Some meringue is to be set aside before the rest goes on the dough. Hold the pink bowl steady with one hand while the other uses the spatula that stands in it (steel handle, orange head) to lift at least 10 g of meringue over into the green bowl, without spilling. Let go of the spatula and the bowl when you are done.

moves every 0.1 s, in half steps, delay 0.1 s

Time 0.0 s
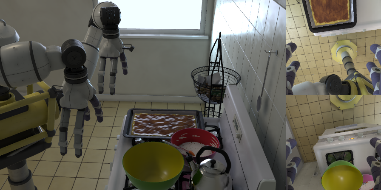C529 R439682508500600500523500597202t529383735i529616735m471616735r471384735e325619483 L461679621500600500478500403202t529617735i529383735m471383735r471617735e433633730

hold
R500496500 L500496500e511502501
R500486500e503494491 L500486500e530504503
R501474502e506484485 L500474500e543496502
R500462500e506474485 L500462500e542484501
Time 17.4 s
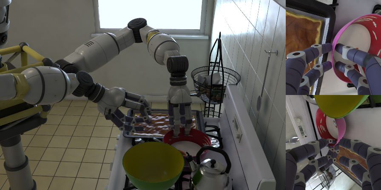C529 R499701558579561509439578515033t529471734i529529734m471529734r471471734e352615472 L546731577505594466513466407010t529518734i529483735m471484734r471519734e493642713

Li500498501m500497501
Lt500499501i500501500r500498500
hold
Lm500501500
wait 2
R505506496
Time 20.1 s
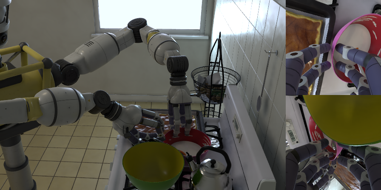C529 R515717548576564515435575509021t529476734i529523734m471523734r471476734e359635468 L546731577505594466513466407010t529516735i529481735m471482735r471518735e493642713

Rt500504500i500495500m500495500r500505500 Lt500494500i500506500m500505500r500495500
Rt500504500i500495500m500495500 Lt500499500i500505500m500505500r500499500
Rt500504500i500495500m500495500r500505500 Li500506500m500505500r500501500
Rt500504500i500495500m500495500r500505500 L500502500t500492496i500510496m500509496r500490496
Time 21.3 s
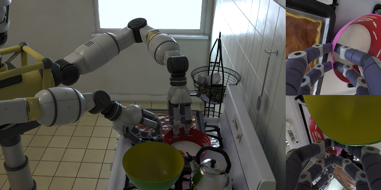C529 R515717549576564515435575509003t530486734i529515734m471509734r471490734e359635468 L546731577505594467513466407000t529510734i529489734m471489733r471513734e494641713

Rt500534481i500450470m500453470
hold
hold
hold
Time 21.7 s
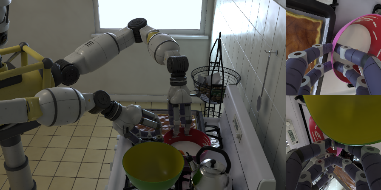C529 R515717549576564515435575509003t530486734i529514734m471509733r471491733e359635468 L546731577505594467513466407000t529510734i529489734m471489733r471513734e494641713

hold
L499498498
hold
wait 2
Re500512494
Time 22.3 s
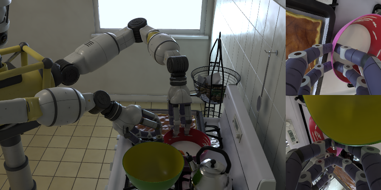C529 R515717548576564515435575509003t530486734i529514734m471509733r471491733e359635468 L546731577505594467513466407000t529510734i529488734m471489733r471513734e494641713

Re503534484
Re505552477
Re505556477
R502502499e506558479
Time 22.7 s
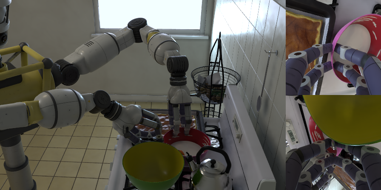C529 R515717548575564515435575509003t530486734i529514734m471509733r471491733e360641465 L546731577505594467513466407000t529510734i529489734m471489733r471513734e494641713

Re504560480
Re504564482
Re503562484
Re504562488
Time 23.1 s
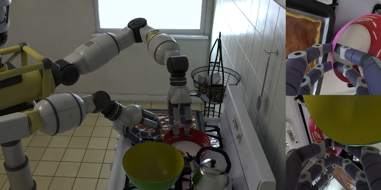C529 R515717548575564515434575508003t530486733i529514734m471509733r471491733e361653461 L546731577505594467513466407000t529510734i529488734m471489733r471513734e494641713

Re503560491
Re502550493
R499500504501504497500
R499498509502508493500
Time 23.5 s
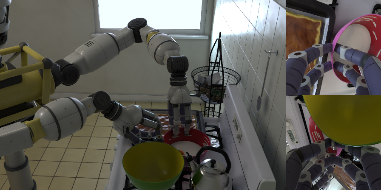C529 R515717548575564515434575509003t530486733i529514734m471509733r471491733e362664459 L546731577505594467513466407000t529510734i529489734m471489733r471512734e494641713

R496500514503512491500
R496500518503516491500
R496498520503518489500
R496498520501514489500
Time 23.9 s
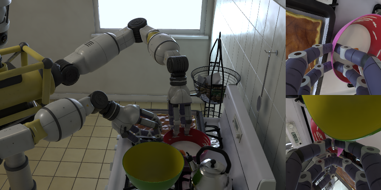C529 R515717550579560510439578515003t530486734i529514734m471509733r471491733e363667460 L546731577505594467513466407000t529510734i529489734m471489733r471513734e494641713

R496500514501510491500
R498498507501506496500
hold
R504506501501500491500
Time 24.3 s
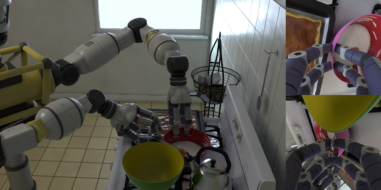C529 R514717553583555504445581521003t530486734i529514734m471509733r471491733e364669463 L546731577505594467513466407000t529510734i529489734m471489733r471513734e494641713

R510520499503500478500
R508528499503498465500
R503520503499496460500
R492512503496494457500i501451471
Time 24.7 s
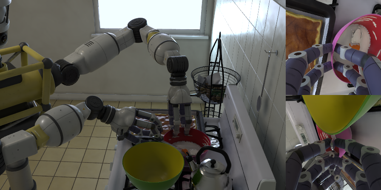C529 R516719553589545505455587522003t530486734i529514733m471509733r471491733e363677460 L546731577505594467513466407000t529510734i529488734m471489733r471513734e494641713

R482504497492494458500
R472504497490494459500
R467502496489494460500
R467502496490496463500
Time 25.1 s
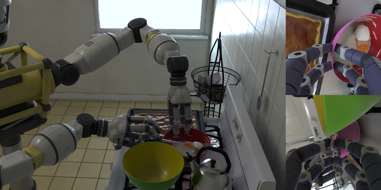C529 R514719553598519507480597516003t530486734i529514733m471509733r471491733e358696455 L546731577505594466513466407000t529510734i529489734m471489733r471513734e494641713

R473502494494498470500
R480500498497500480500
R491500499501500489500
hold
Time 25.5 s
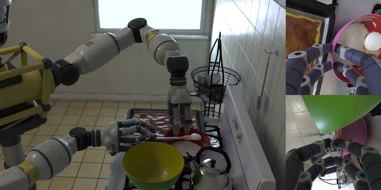C529 R508718552600500508500599511003t530486734i529514733m471509733r471491733e352711452 L546731577505594467513466407000t529510734i529489734m471489733r471513734e494641713

hold
Ri501451471
Ri501452471
Ri501452471
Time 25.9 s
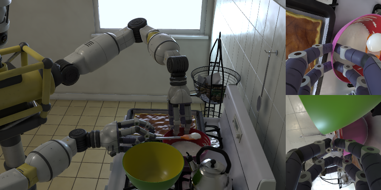C529 R508718552600498509501599511003t530486734i529514733m471509733r471491733e351713452 L546731577505594467513466407000t529510734i529489734m471489733r471513734e494641713

Ri501452471
Ri501452472
Ri501452472
Ri501452472
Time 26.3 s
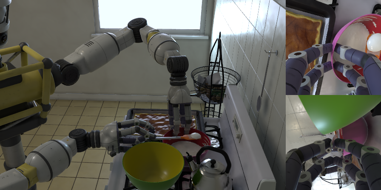C529 R508718552600498509501599511003t530486734i529514733m471509733r471491733e351713452 L546731577505594467513466407000t529510734i529489734m471489733r471513734e494641713

Ri501452472
Ri501452472
Ri502452472
Ri502452472
